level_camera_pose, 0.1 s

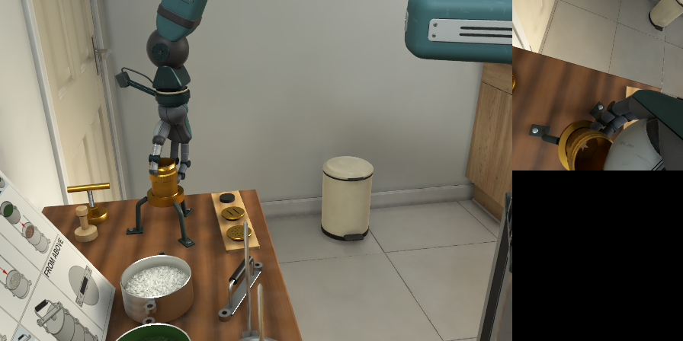R -190 395 874, -23 80 -56, 30 60 74, 60, tips 14 8 124, 24 83 125, 6 85 125. Base. Camera 1371, -1 41 91, 100 3 0
R453599469477580444530560574060t500500500i500500500m500500500 B500500500

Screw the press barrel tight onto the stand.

R453599468465580451547560565045t502524497i499490499m500486498
